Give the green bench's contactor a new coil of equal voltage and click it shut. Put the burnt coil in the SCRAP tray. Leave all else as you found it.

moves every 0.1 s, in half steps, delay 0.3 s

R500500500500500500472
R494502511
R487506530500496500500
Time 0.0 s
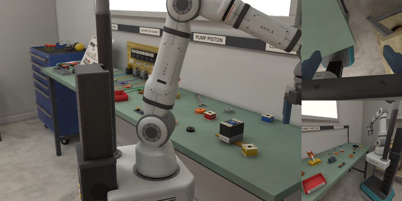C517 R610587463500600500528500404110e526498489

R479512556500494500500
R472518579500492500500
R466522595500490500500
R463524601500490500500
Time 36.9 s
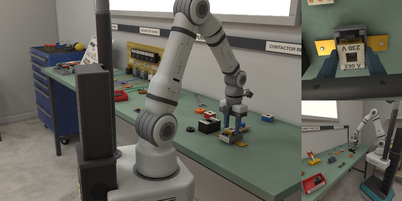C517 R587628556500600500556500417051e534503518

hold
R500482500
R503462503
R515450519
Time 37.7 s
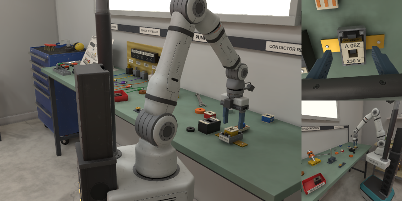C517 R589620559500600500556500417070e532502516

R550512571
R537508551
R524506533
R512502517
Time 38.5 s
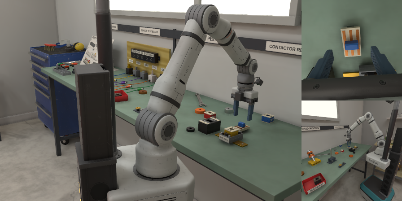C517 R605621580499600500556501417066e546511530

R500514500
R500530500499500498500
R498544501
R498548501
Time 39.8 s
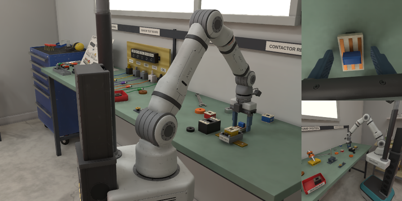C517 R605634580500600500556500417066e550516534

R500498500500500500460
R500498500500500500460
hold
hold
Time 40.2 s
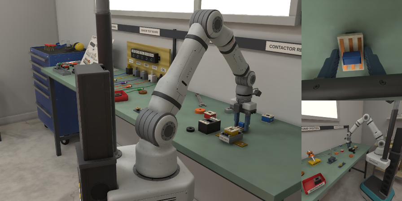C517 R605634580500600500556500417040e550516534

R499480498
R496458495
R486438480
R474430462
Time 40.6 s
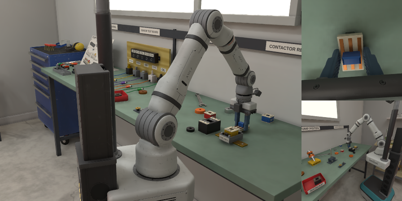C517 R605634580500600500556500417039e550516534

R457442440
R443462425
R442480421
R447492428
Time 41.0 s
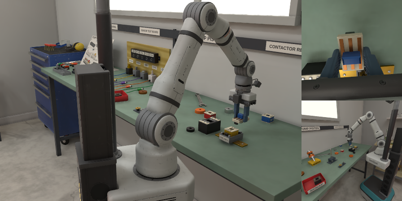C517 R602622576500600500556500417039e543509528

R461504448
R477510469
R489508485
hold
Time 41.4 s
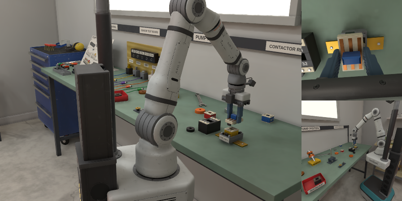C517 R589617559501600500556500417039e531501516

hold
hold
hold
R500504500
R500510500
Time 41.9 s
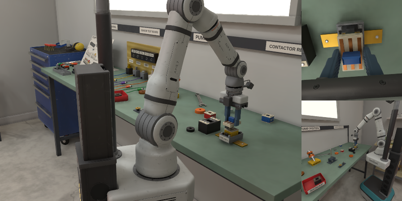C517 R586619556500600500556500417039e529500513

R502512499
R502510499
R500510500
R500510500
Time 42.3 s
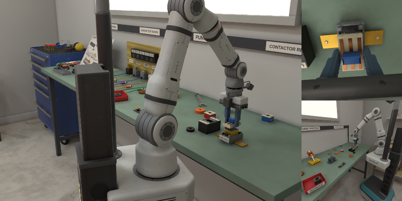C517 R586620556500600500556500417039e529501514

R500510500
R500510500
R500510500
R500510500
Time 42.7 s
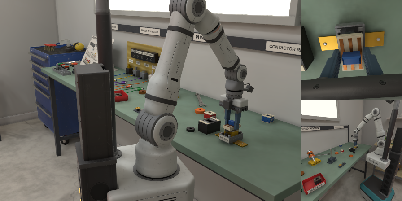C517 R587622556500600500556500417039e531501515

R500512500
R500500500
hold
R500500500500500500500
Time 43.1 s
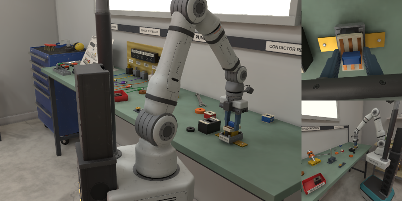C517 R587624556500600500556500417039e532502516

R500500500
hold
hold
R500500500500500500527
hold
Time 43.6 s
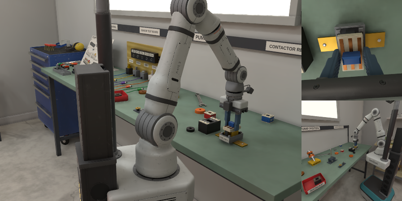C517 R587624556500600500556500417039e532502516

hold
hold
hold
hold
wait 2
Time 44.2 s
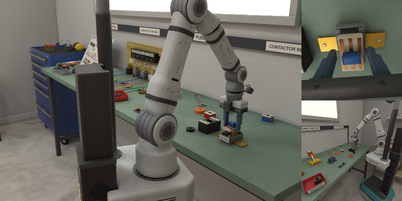C517 R587624556500600500556500417058e532502516

R500484500
R498464501
R495442504
R490434511500500500516
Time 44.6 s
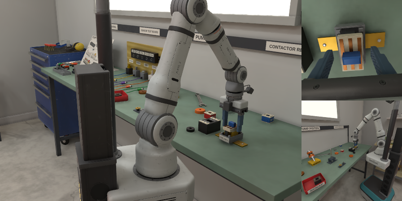C517 R587624556500600500556500417066e532502516

R472456535
R454484558
R445506572
R443516572
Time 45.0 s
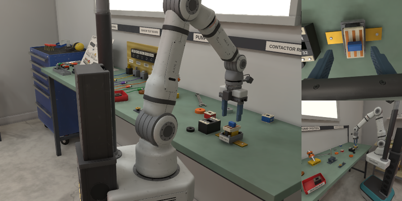C517 R585611558500600500556500417066e525499511

R447520566
R454520558501502502500
R466516542
R477512526
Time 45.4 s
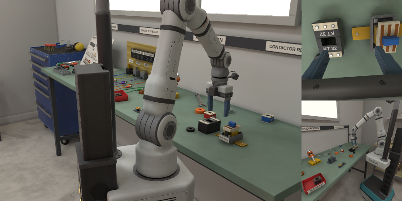C517 R573613573500600500556500417082e523500516

R488506512
hold
R500500500500500500500
hold
